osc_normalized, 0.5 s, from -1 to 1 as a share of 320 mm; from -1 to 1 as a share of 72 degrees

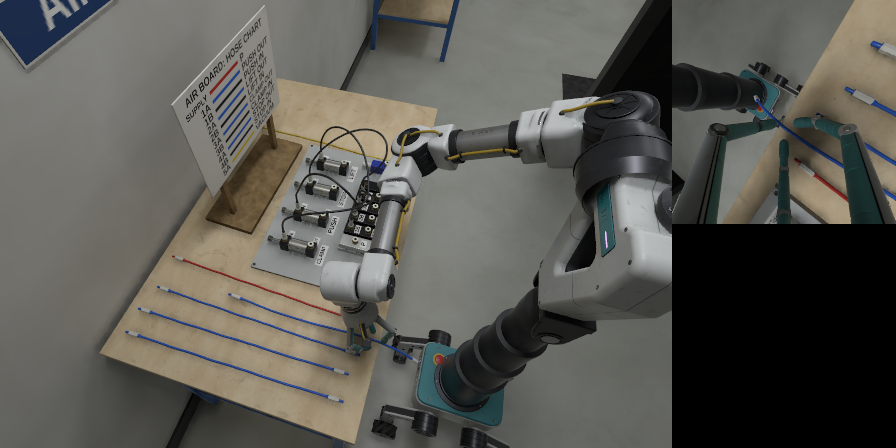R 333 101 875, -31 0 -95, 95 0 -31, 31, tips 0 -20 200, 20 12 200, -20 11 200. Base. Camera 330 417 1841, 18 -53 -83, -95 -31 -1

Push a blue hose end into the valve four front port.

[-0.001, 0.000, 0.005, 0.000, 0.000, 0.000, 0.69, 0.000, 0.000, 0.000, -0.004, -0.001, 0.000, 0.000, 0.000, 0.000, 0.000, 0.000, 0.000]
